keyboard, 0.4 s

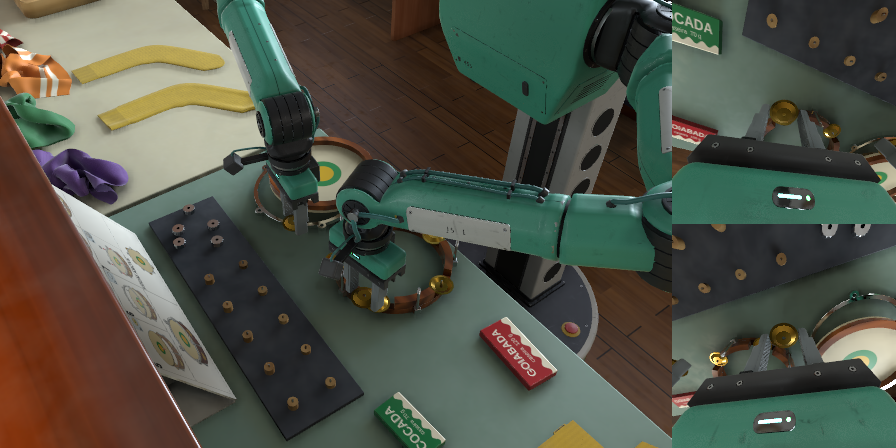R -82 781 797, 0 100 -1, -44 1 90, 42. L 33 782 631, -1 100 0, -71 -1 70, 42. Base. Camera 877, -1 71 71, 100 1 0

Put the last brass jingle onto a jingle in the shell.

R> d91 r1 w42 e5 x6 L> d88 w50 q6 x8
